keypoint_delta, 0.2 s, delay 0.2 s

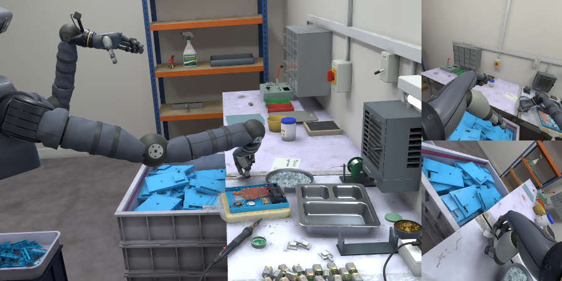R 73 609 1340, 9 100 3, -31 0 95, 3, tips 18 33 107, 18 58 108, 6 44 66, -10 41 59, -21 41 53. L -309 198 1551, 64 61 -46, -72 29 -63, 96, tips 15 12 123, 21 -106 124, 4 -106 125, -13 -107 122, -28 -104 102. Camera 1369, -2 33 94, 100 7 0

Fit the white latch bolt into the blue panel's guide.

R502445460493500506508498499t500504497i501493497m500501497r499502498l500501498 L500500500
